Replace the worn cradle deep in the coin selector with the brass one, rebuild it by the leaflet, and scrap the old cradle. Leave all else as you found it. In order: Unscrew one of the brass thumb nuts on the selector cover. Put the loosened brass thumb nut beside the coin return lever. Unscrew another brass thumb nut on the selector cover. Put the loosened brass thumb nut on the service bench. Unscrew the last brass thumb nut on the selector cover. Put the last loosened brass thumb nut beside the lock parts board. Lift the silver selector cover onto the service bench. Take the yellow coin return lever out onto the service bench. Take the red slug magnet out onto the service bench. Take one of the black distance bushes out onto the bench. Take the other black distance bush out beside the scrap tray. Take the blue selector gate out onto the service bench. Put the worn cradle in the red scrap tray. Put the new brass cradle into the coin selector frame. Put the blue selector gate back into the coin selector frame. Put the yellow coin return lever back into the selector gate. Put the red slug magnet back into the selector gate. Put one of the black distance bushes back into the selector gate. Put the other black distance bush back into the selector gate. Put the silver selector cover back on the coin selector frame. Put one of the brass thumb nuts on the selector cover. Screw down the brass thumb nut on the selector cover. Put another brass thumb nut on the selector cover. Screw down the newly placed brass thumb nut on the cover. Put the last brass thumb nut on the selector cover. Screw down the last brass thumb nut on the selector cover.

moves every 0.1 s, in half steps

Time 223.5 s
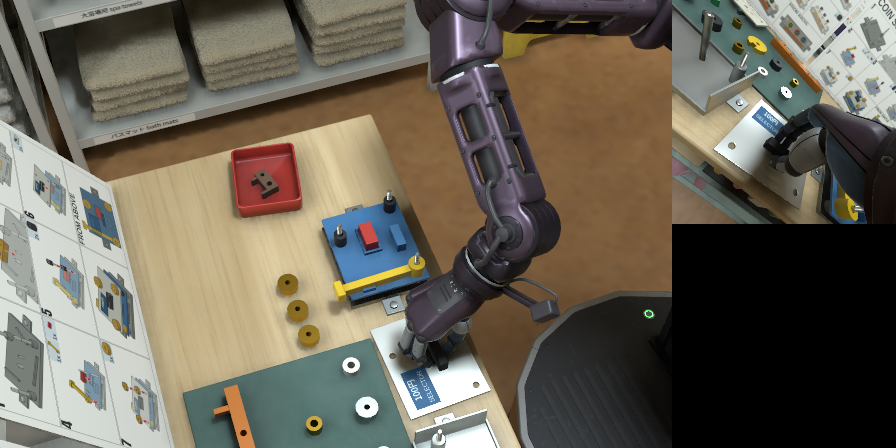C554 R521768399501600500407501464015t513525604i520554605m505553606r492534555l482533550e529693467

Rt500504500i500495500m500494500
Rt500504500i500494500m500494500
Rt500500499i500494500m500499500
Rt500503499i500498499m500498499
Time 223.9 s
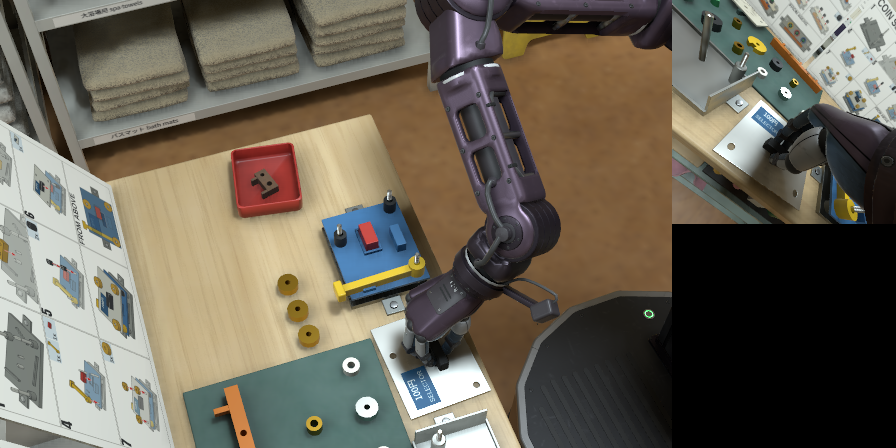C554 R521768399501600500407501464009t513527605i520549606m505549606r492534555l482533550e529693467

Rt501509497i499497498m500496497r500500499l500500499
Rt501514496i499496498m500494497r500500497l500500498
R501482499t501514496
R501454499i499495498l501500498
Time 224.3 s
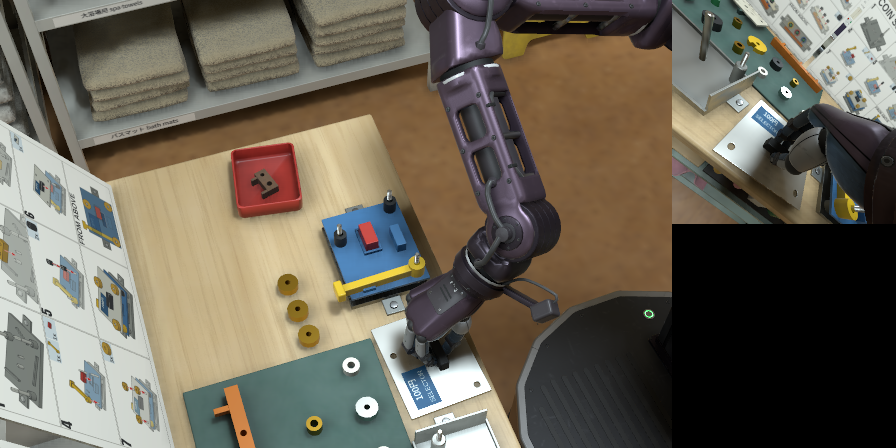C554 R521767399501600500407501464008t513528604i520549606m506548605r492534553l482533548e529693467

R501424499t501512496m499494497r500500498l501501498
R501406501r500500498e518444522
R492412520499502501500r500500498l500500498e517446537
R481430550500502503500
